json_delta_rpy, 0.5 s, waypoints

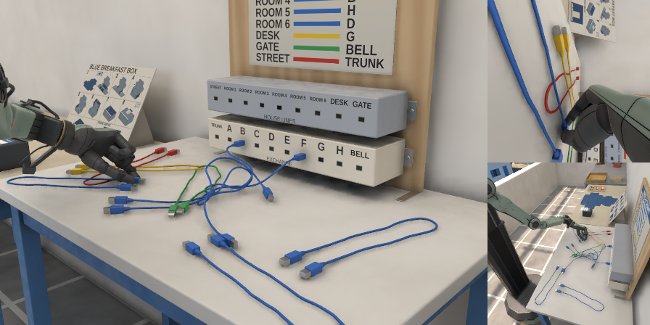R 504 479 16, 56 -52 -64, 73 68 8, 0, tips 18 42 148, 22 71 150, 8 53 82, -13 48 73. Base. Camera 96 -609 366, 53 80 -27, 83 -56 -2

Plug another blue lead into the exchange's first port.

{"arm": {"position": {"x": 1.9, "y": -0.3, "z": 36.2}, "rotation": {"roll": -0.1, "pitch": 0.3, "yaw": -0.2}, "thumb": {"thumb_x": 2.0, "thumb_y": 7.0, "thumb_z": -2.0}, "index": {"index_x": 0.6, "index_y": -9.2, "index_z": -3.0}, "middle": {"middle_x": 0.0, "middle_y": 1.1, "middle_z": -6.1}, "ring": {"ring_x": -0.1, "ring_y": 1.9, "ring_z": -4.9}}, "base": {"forward": 0.1, "left": 0.0, "turn_left": 0.0}}
